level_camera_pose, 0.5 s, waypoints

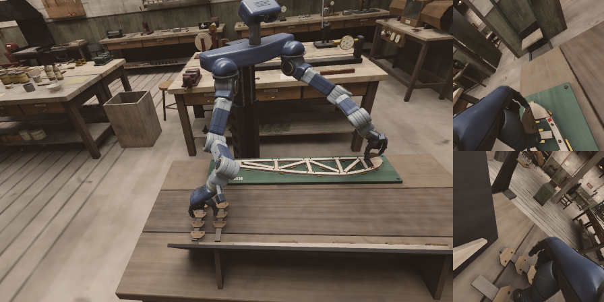R -165 727 612, 0 100 0, -100 0 -2, 48, tips 15 4 124, 15 90 125, 7 43 74, -10 40 66, -22 39 60. L 600 717 877, 0 100 1, -97 0 -25, 34, tips 14 -13 125, 15 -79 125, 6 -45 63, -10 -43 56, -22 -42 51. Base. Camera 807, -6 58 81, 99 10 0
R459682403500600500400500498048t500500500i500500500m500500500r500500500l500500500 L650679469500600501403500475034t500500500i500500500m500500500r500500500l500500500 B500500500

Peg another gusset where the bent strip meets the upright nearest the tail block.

R455682404500600500400500501048m500500499r500501499 L650679469500600501403500475018t501484498i502515498 B500500501
